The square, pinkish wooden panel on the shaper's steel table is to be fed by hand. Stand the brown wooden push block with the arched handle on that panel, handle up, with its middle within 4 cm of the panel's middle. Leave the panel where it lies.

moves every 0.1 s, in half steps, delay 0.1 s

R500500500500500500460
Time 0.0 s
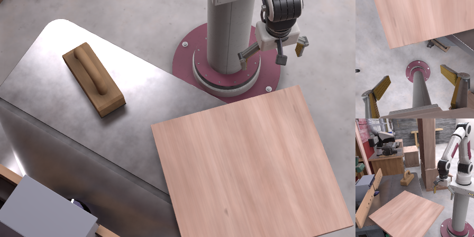C568 R547863433500600501403500476144

R498498499500500500460
R496494499500500500460
R488488499499498502500
R481482498497498500460
R472474496496496502460
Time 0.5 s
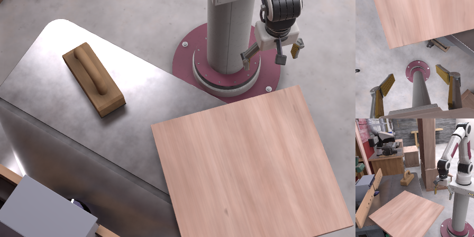C568 R546862433499600500403499475098

R464468497496496502469
R457462497495494504500
R450458496492494504500
R440456496492494504500
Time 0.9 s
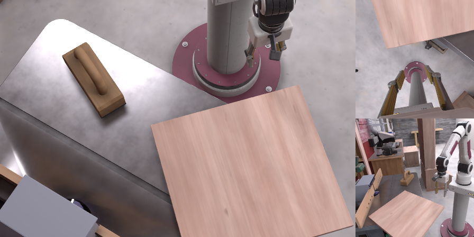C568 R540857432498600498404498472065

R433454498492492504500
R423452501491492505500
R418452502491492505500
R409454503489492507500
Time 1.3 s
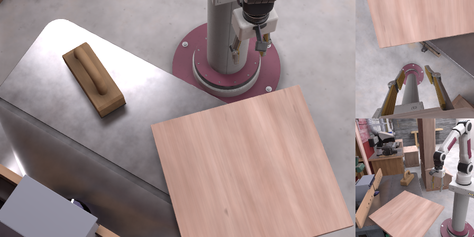C568 R528848432497600492405494468065

R403456501489490507500
R396456503489490507500
R392460502489490507500
R389462502489490507500
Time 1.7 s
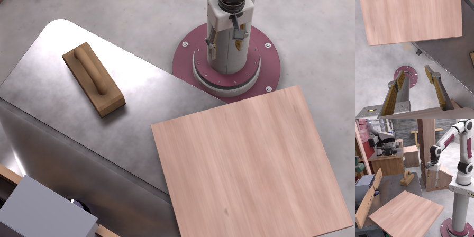C568 R511841432495599485408489463065

R388466504488490509500
R385470507488490509500
R384474506488490509500
R384478503488490509500
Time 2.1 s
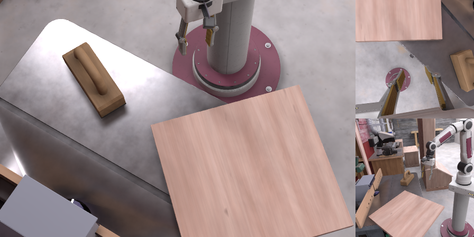C568 R492835432492597478410484459065

R382480502488490509500
R385484501489490507500
R386486500489490507500
R389492499489490507500
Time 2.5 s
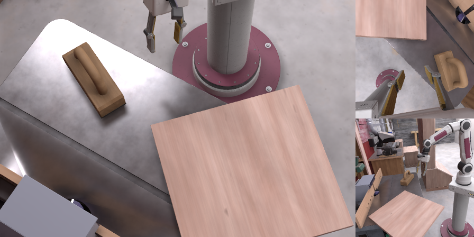C568 R472831432491595471414478454065

R392494499489492507500
R398498501489492507500
R403500501489492507500
R410500498489492507500
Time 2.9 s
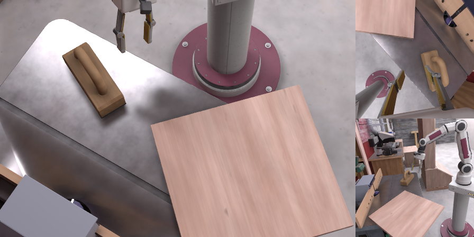C568 R453830432490593464417472451065

R417502496491494505500
R426504498494494505500
R433504498494494505500
R443504499495496504500
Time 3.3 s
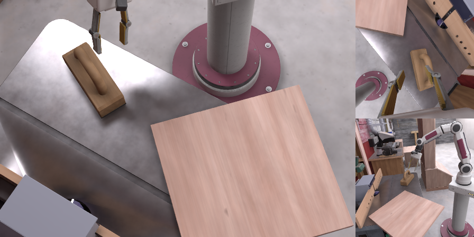C568 R439831431489591459420468449065

R454504497495496504500
R464504497
R476502499496498502500
R486502499
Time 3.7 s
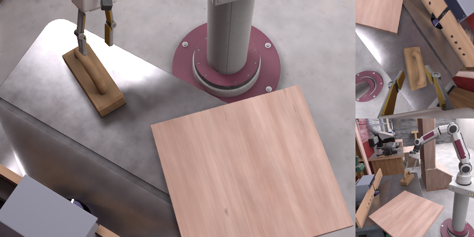C568 R431832431489589457422465448065

hold
R498500499
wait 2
R497504498
R493508492
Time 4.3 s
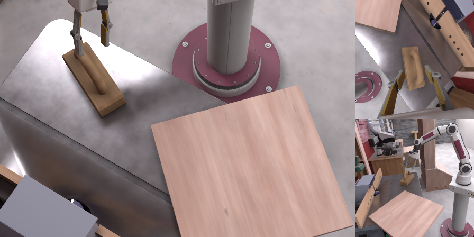C568 R430832431489589456422464448065

R489516484
R488524480
R487534475
R485538473
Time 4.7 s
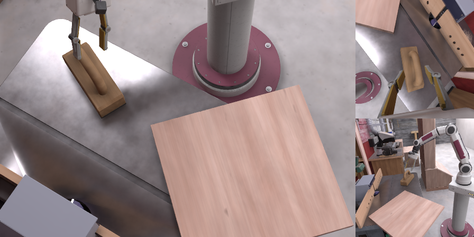C568 R428835428489589456422464448065

R485542471
R487544472
R490544474
R492540478
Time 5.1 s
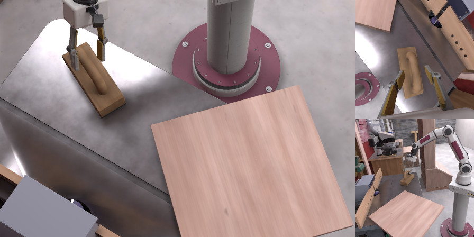C568 R426842423489589456422464448065

R494530485
R496522489
hold
hold
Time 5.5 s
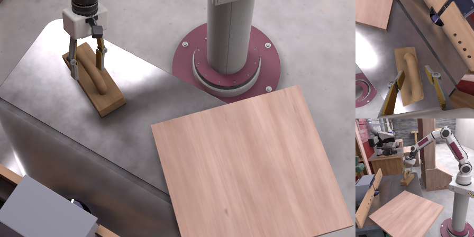C568 R425847421489589456422464448065

hold
R500500500500500500460
R500500500500500500460
R500500500500500500460
R500500500500500500460
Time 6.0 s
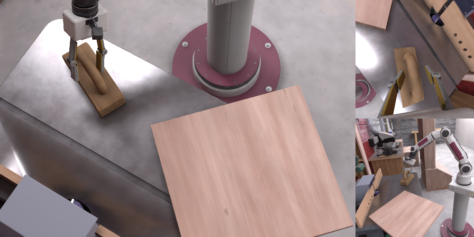C568 R425847420489589456422464448055

R500500500500500500460
R500500500500500500490
R500500500500500500490
R500500500500500500490
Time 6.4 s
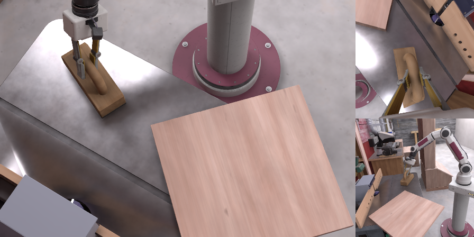C568 R425847420489589455422464448025

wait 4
R502496501
R503490500502498501500
R504480498
R508470493500496500500
R513462490
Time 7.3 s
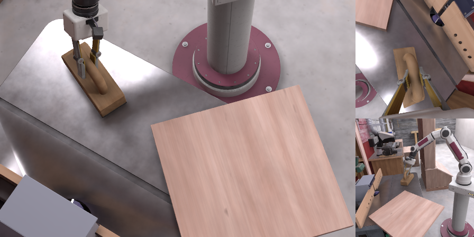C568 R425846420489589456423464447025

R522456484499494502500
R534454479500494500500
R545456472500494500500
R554460463500492500500
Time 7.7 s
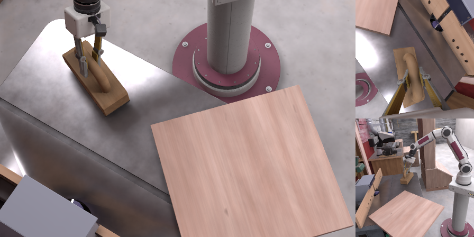C568 R430839417490589455424464445025

R560464458500492500500
R570468453500490500500
R577470451500490500500
R582474447498490499500
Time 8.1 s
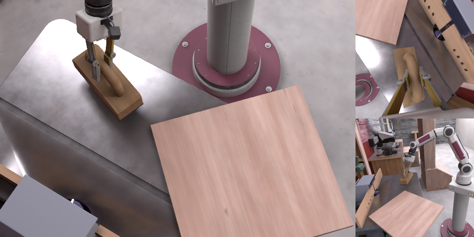C568 R440833410492589455427464441025

R586476442498490499500
R591480439498488499500
R596482435500488500500
R599486435500488500500
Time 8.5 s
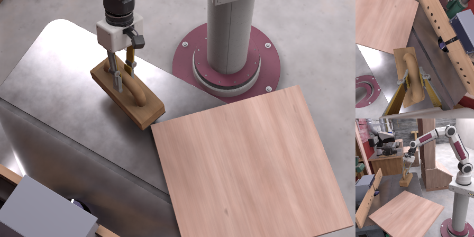C568 R454830402495589455430464438025

R602490435500488500500
R602492435498488499500
R603494433498488499500
R600498433498488499500
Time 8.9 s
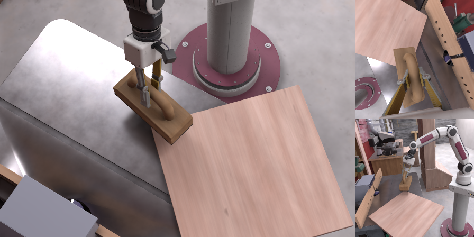C568 R473828389498589454436464432025

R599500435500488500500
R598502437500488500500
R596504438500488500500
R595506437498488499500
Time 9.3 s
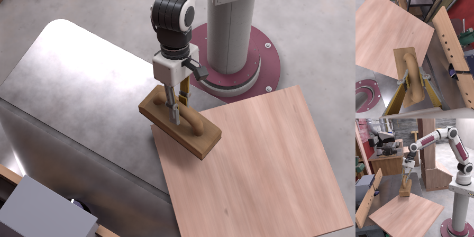C568 R491829378501589455441464428025

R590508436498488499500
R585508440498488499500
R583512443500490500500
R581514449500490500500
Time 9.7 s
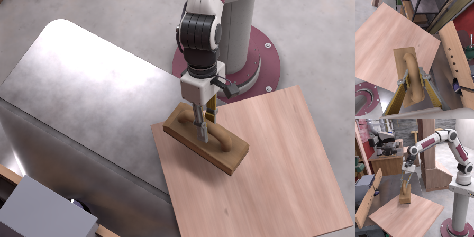C568 R506830367505589455446464424025

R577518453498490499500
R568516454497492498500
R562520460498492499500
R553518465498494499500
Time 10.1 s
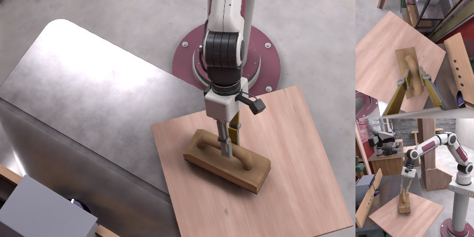C568 R519834359507589455450465421026

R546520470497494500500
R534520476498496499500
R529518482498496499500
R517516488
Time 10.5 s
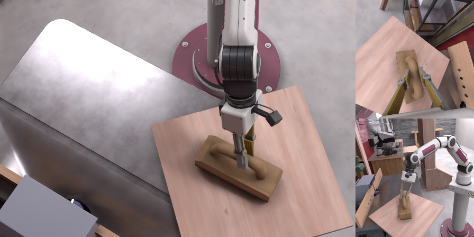C568 R527837354509589455452464420026

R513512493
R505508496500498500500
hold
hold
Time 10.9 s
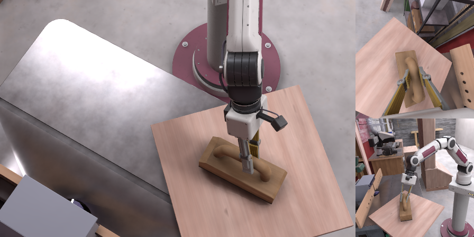C568 R529839353509589455453464419025

hold
hold
hold
R500502500
hold
R500504500
R500498500
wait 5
R500500500500500500540
R500500500500500500540
R500500500500500500540
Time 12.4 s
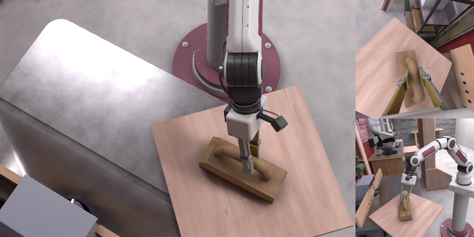C568 R529839353510589455453464419031

R500500500500500500540
R500500500500500500526
hold
hold
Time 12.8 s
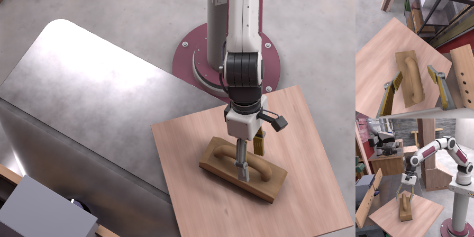C568 R529839353510589455453464419080

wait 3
R498492506
R499480512
R496462522
R493448532
R490436545
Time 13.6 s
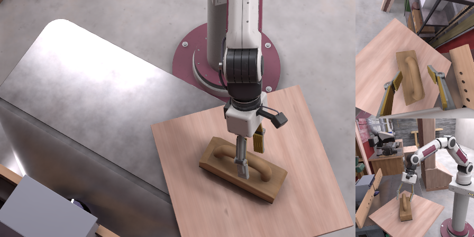C568 R529836355510589455453464419080

R488430554
R485430565
R483436568502500501500
R483446570
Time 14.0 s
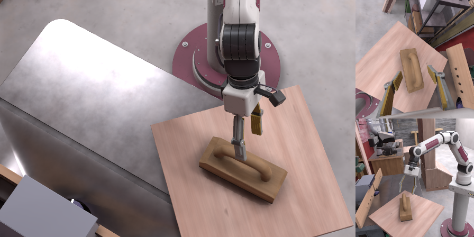C568 R526824365510589455453464419080

R485456565
R488468554
R492480539
R496490522
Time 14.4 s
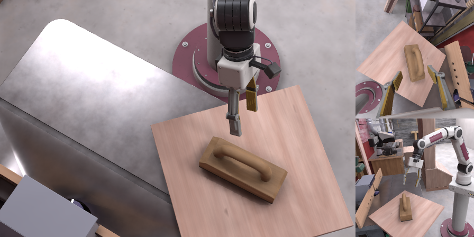C568 R524816375509589455453464419080

hold
hold
R500500500
hold
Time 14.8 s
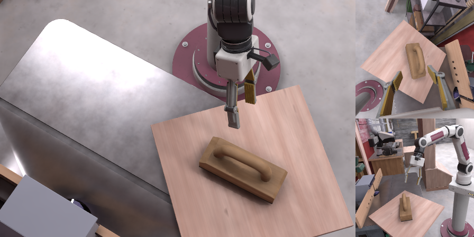C568 R523815377509589455453464419080

hold
hold
hold
hold
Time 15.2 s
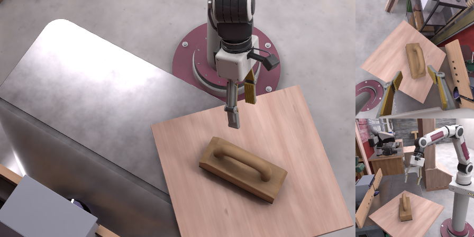C568 R523815377509589455453464419080

hold
hold
hold
hold
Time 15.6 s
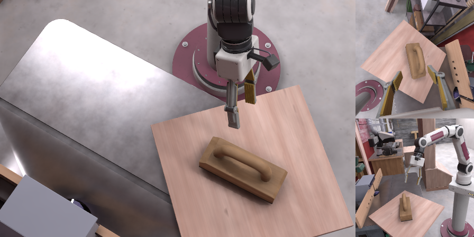C568 R523815377509589455453464419080

done
